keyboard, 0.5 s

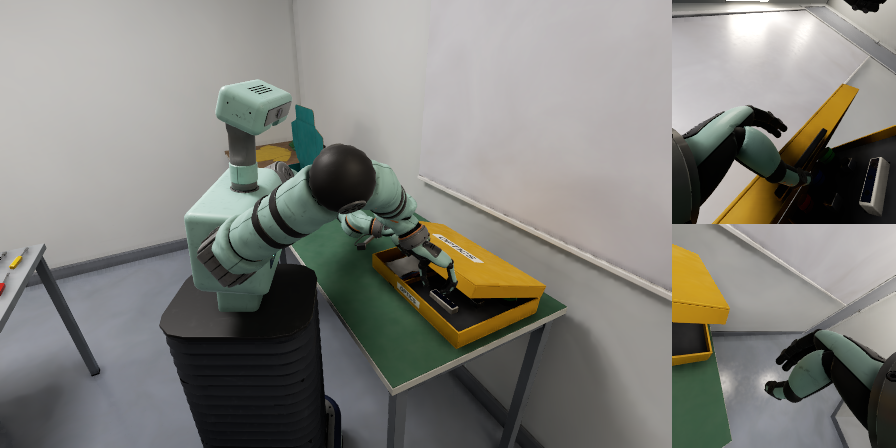R 201 492 634, 0 100 0, 86 0 -51, 26, tips 13 20 104, 18 58 105, 4 59 105. L 220 556 906, 70 67 -25, -63 74 24, 64, tips 14 -1 104, 18 -77 105, 4 -78 105. Base. Camera 1556, -2 46 89, 100 4 0

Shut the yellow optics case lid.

L> a9 f27 s4 e3 x3 thumb -1 0 -1
